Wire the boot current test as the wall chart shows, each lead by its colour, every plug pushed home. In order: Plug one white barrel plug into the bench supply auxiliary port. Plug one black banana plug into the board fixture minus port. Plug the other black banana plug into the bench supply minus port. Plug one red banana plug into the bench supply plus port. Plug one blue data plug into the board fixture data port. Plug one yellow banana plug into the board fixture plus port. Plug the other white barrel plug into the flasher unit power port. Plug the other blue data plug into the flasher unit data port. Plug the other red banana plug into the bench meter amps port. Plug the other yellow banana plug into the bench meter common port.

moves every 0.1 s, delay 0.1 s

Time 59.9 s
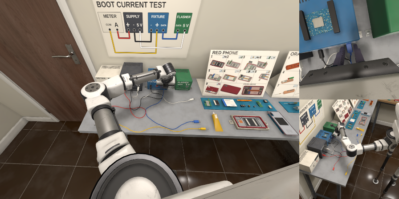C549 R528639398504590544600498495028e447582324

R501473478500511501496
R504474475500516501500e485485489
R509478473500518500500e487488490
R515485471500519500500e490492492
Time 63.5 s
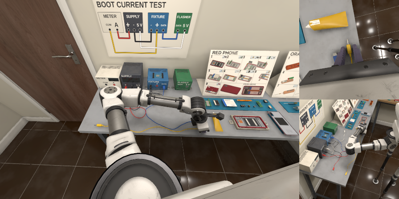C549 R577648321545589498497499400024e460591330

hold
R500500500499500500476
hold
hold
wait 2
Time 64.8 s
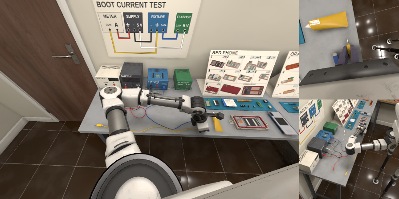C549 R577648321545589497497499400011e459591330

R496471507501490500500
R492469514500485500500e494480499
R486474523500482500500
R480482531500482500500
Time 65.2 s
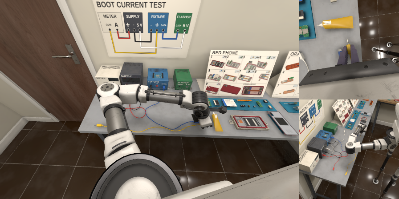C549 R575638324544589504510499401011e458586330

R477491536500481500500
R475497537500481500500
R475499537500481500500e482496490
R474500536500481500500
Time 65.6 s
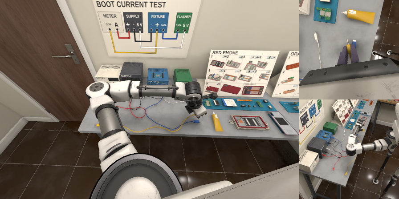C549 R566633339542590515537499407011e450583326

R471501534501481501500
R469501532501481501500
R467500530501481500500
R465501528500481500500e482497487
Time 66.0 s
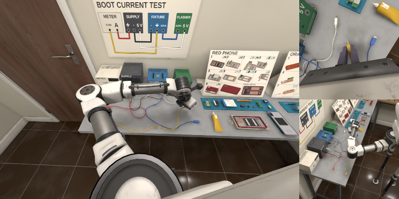C549 R555634353535590527561499421011e443583321

R463501526500481500500
R462501523500481501500
R462502522500480501500
R462501522500480500500
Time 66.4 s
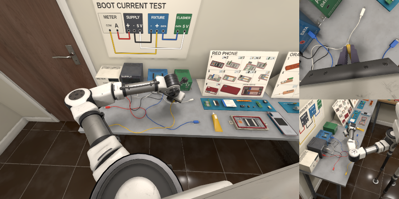C549 R539634365527590535581499441011e436583316

R461502523501481500500e487497488
R462502523501481500500
R464504525500481501500
R469507527500481501500
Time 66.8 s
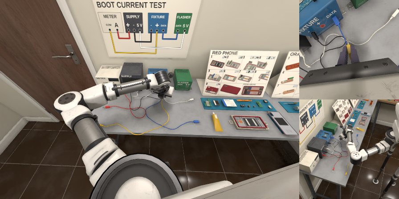C549 R523635375515590542594499466011e431582311

R480512529500483500500
R491513530501485500500e514505513
R498510526500490500500e515501514
R500505520500495501500
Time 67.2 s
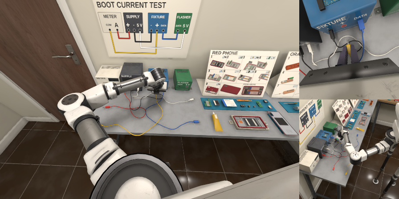C549 R514639387504590544600500491011e433584313

R500501511
R500499504501500500500
hold
hold
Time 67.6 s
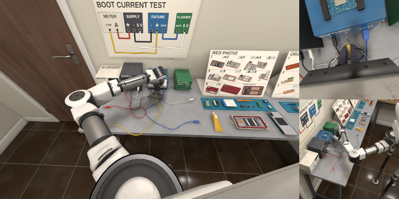C549 R514640393502590544600500495011e436584316

R503501503500500499500
R505502506500500498500
R504501507
R501500506
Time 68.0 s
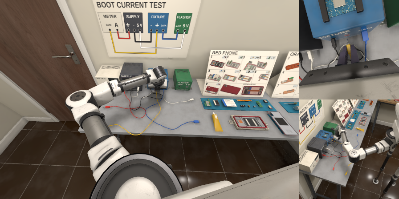C549 R515641394503590544600499495011e437585316

R500499505
R500500504
R500500504
R500500505
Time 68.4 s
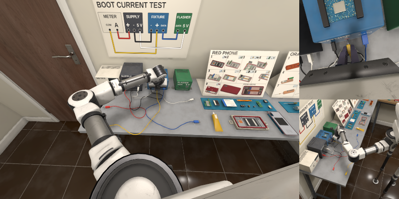C549 R516641396504590544600498495011e438585317

hold
hold
R501500501500500500500
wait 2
R500500504
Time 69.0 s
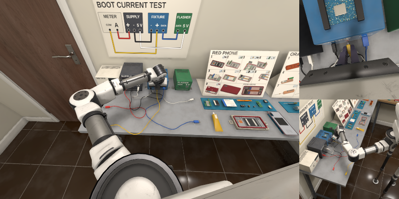C549 R516641397503590544600499496011e439586318

R500500507
R501500508
R501500508
R501500509
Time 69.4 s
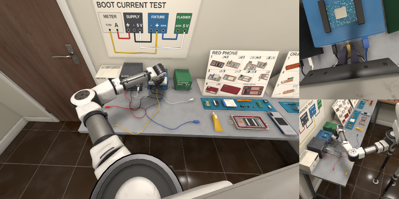C549 R516641399503590544600499496011e440586319

R501501511
hold
hold
R500501502
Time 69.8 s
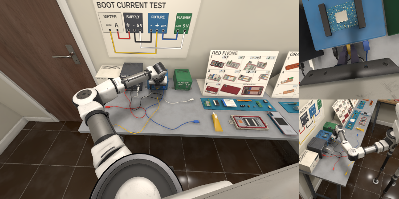C549 R516641401503590543600499496011e441586320

R500501499
R500500498
hold
hold
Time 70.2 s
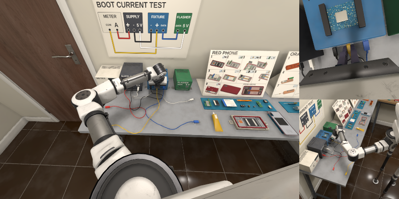C549 R516641400503590544600499496011e440586319

R501500498499500500513
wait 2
R500500498
R500500499500500500500
hold
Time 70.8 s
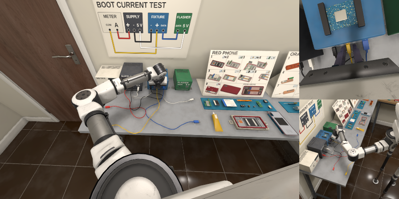C549 R516641400503590544600498496024e440586319

hold
hold
R499493493e495492497
R499485486500501500500
R500477482500505500500
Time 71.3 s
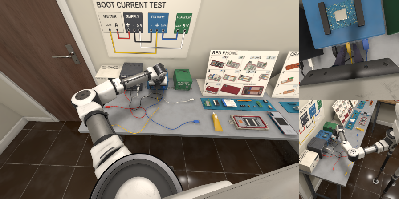C549 R516640399503590544600498496024e440585318

R502474480500510500500
R506475479500515500500
R513477480499517500500
R522484484499518500500e501491501
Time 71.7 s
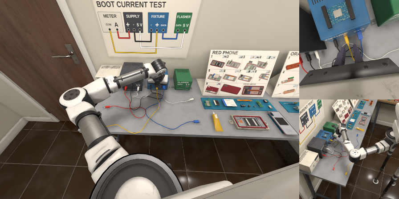C549 R517629390509589544598499482024e434580314

R531492489500519501500e507494507
R536499493500519500500e513498512
R537502495500518500500
R536504497500518500500
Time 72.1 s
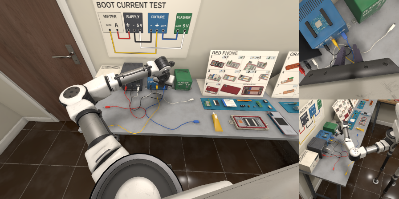C549 R528625385520590539590499457024e437578316

R536505497500518500500
R536505497500518500500
R536505497500518500500e521502514
R536505496500518500500
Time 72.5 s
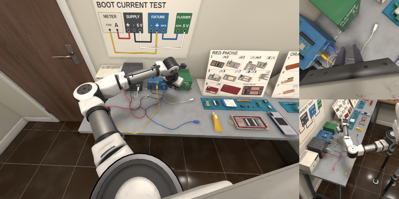C549 R544627383529590533575500434024e445581322

R536505496500518500500
R536507495500519500500
R535508494500519500500
R533509493500518500500
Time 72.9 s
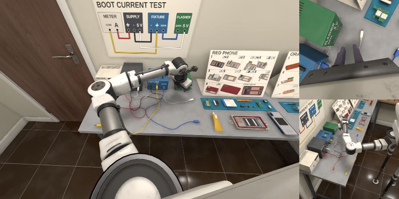C549 R559629381537590524555500416024e454583328

R531511492500517500500e522506509
R526511492500515500500e519505507
R520509492500512500500e515506505
R511505495e507504502
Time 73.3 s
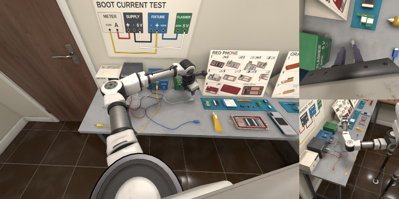C549 R572634378541590514532500405024e464586332

R504502498e503501501
Re500500500
hold
R500502500
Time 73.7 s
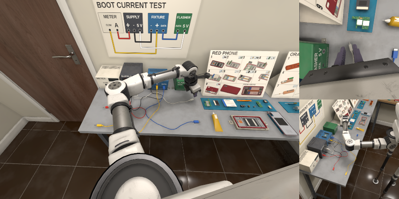C549 R575635376542590512527500404024e466587333

R500510500
R500520500500498499500
R500525500500497499500
R500525499499497499500e499511498
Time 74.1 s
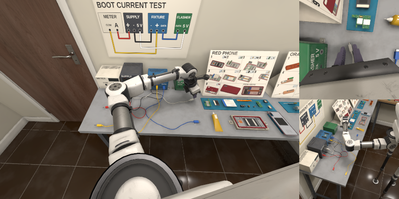C549 R575639376542590512528500404024e466590333

R500521500
R500516500
R500509499
hold
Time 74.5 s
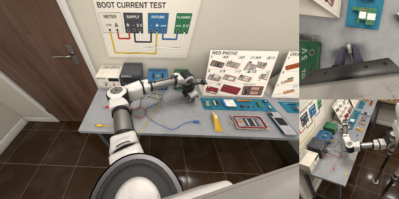C549 R575648376543590512531498405024e466594332

R500500500
hold
R500500500500500500476
hold
hold
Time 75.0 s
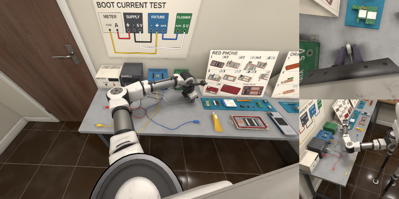C549 R575649376543590513531499405023e466594332

hold
hold
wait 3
R500492500500498500500
R500484501500495500500
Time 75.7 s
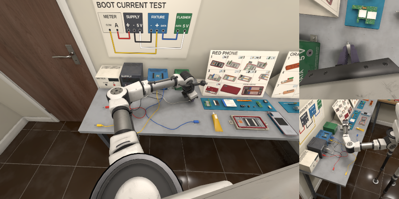C549 R575649376543590513531498405011e466594332

R499482502501489500500
R499485502500484500500e500487502
R499486502500481500500
R498486502500480501500
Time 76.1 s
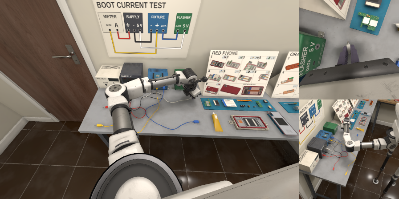C549 R575642377540590520548499412011e465590332

R498487501501481501500
R497487502501481500500
R495489502500480500500e503489502
R492491503500480500500
